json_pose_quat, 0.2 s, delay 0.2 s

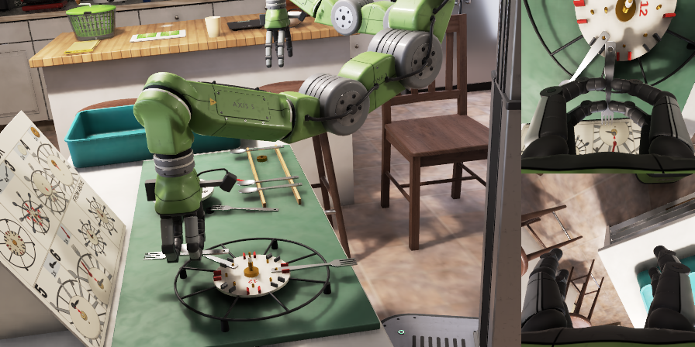R 516 -464 985, 0 0 -100, 0 100 0, 126, tips 18 -74 147, 18 74 147, -18 74 147, -18 -74 147. L 464 572 883, 0 -1 -100, -22 97 -1, 5, tips 18 11 130, 18 -10 130, -18 -8 131, -18 9 131. Base. Camera 114 1389 1362, 24 -90 -37, -97 -23 -8
{"right": {"position": [0.516, -0.464, 0.985], "rotation": [0.000, 0.000, 1.000, 0.000], "gripper": 0.126, "thumb": [0.018, -0.074, 0.147], "index": [0.018, 0.074, 0.147], "middle": [-0.018, 0.074, 0.147], "ring": [-0.018, -0.074, 0.147]}, "left": {"position": [0.464, 0.572, 0.883], "rotation": [0.001, -0.112, 0.994, -0.006], "gripper": 0.005, "thumb": [0.018, 0.011, 0.130], "index": [0.018, -0.010, 0.130], "middle": [-0.018, -0.008, 0.131], "ring": [-0.018, 0.009, 0.131]}, "base": [0.000, 0.000, 0.000]}

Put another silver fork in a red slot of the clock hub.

{"right": {"rotation": [0.000, 0.000, 1.000, 0.001]}, "left": {"position": [0.457, 0.597, 0.861], "rotation": [0.000, -0.154, 0.988, -0.002], "gripper": 0.000, "thumb": [0.018, 0.003, 0.125], "index": [0.018, 0.003, 0.122], "middle": [-0.018, 0.004, 0.123], "ring": [-0.018, -0.003, 0.123]}}
